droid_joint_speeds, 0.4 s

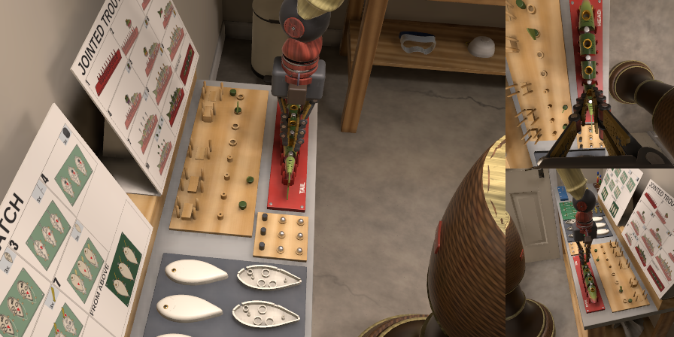R joints 13 22 26 107 0 25 -114, 515 -105 93, -1 0 -100, -98 -19 1, 9. Torso joints 331. Base. Camera 397 633 852, 17 -63 -76, -96 -28 2

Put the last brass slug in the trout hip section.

[0.00, 0.01, 0.01, -0.01, 0.00, -0.01, 0.00, 0.83, 0.000, 0.000, 0.000, 0.000]
